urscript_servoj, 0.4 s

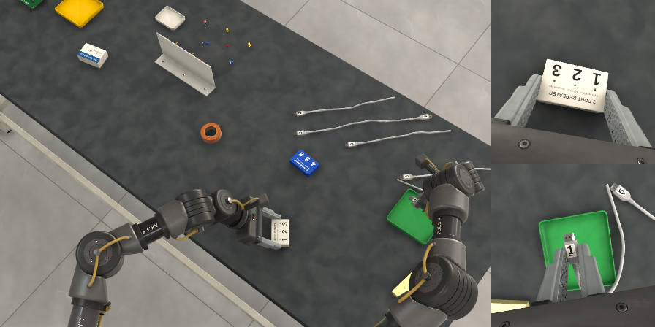R joints -31 131 6 70 -49 56 61, 525 -608 96, 23 26 -94, 75 -67 -1, 13. L joints 102 -11 -98 66 -43 24 -96, 523 -244 21, -8 -64 -76, -99 13 0, 69. Torso joints 492. Camera -134 -235 1671, 46 3 -89, -10 -99 -8
servoj([-0.5392, 2.2790, 0.1070, 1.2169, -0.8481, 0.9743, 1.0569]) # right
rq_move(224) # right
servoj([1.7761, -0.1993, -1.7121, 1.1479, -0.7587, 0.4255, -1.6712]) # left
rq_move(95) # left
set_torso([0.492])

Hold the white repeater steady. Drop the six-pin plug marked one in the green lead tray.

servoj([-0.5578, 2.2640, 0.1087, 1.2123, -0.8320, 0.9580, 1.0533]) # right
rq_move(255) # right
servoj([1.7758, -0.2010, -1.7131, 1.1450, -0.7592, 0.4275, -1.6718]) # left
rq_move(117) # left
